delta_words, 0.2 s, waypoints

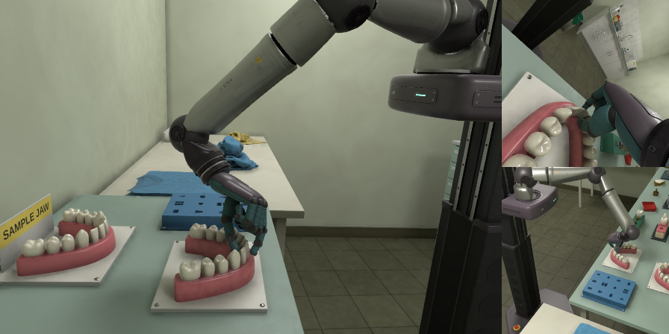R 1 294 573, 0 91 -42, 99 -6 -13, 9, tips 14 30 124, 15 64 126, 7 44 63, -11 43 56, -22 41 51. Base. Camera 352, 1 24 97, 100 -4 0

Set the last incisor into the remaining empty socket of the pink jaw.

R right 2 up 34 tipaway 0 open 11t501493500i500507499m500499504r500499504l500499503 B500500500
